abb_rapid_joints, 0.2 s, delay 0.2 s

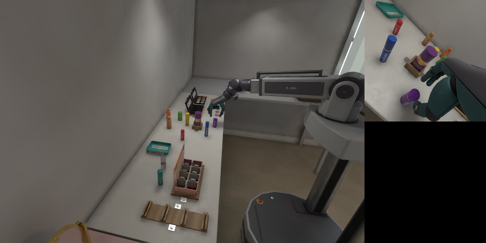R joints 34 79 33 29 -52 -52, 576 -258 868, 0 -1 -100, 100 9 0, 44, tips 15 19 122, 24 78 123, 6 77 123, -8 31 78, -18 32 70. Torso joints 670. Base. Camera 602 887 1391, 15 -88 -46, -98 -18 2
MoveAbsJ [34.1,78.5,33.4,28.9,-51.8,-52.2], vmax, fine, tool0;
g_MoveTo 44.0;
Set_thumb [15.4,18.5,122.1];
Set_index [23.6,77.5,123.3];
Set_middle [5.9,77.5,123.2];
Set_ring [-8.3,31.4,78.0];
Set_little [-18.1,32.1,70.3];
Set_torso [670.5];
Set_base [0.0,0.0,0.0];

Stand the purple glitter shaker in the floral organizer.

MoveAbsJ [34.1,76.7,33.9,29.6,-50.2,-53.3], vmax, fine, tool0;
g_MoveTo 44.3;
Set_thumb [15.4,18.3,122.1];
Set_index [23.6,77.4,123.3];
Set_ring [-8.3,31.2,77.5];
Set_little [-17.9,32.2,71.0];
Set_base [0.0,0.2,0.0];
